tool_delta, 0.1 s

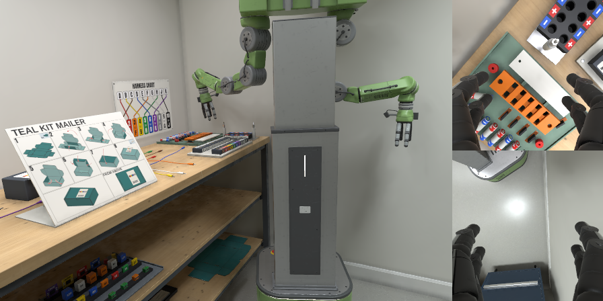R 815 333 1500, 0 100 0, 56 0 83, 126, tips 18 -74 147, 18 74 147, -18 74 147, -18 -74 147. L -112 230 2017, 18 98 6, 26 1 -97, 107, tips 18 61 147, 18 -61 146, -18 -61 147, -18 61 146. Base. Camera 370, -1 22 98, 100 5 0

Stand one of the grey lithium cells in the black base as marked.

R500500500500500500500 L468474471503504482501t500500500i500500500m500500500r500500500 B500500500
